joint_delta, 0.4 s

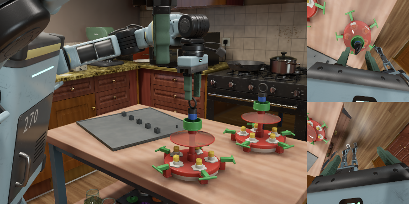R joints 140 45 -89 91 118 -115 52, 423 -266 424, 0 0 -100, 0 -100 0, 110. L joints 116 23 -88 76 100 -99 -162, 538 122 255, 0 -2 -100, -59 -81 2, 46. Torso joints 490. Base. Camera 399 -795 473, 2 97 -25, 100 -2 -2

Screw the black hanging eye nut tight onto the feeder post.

R500500500500500500500500 L540589506549521455467524 B500500500
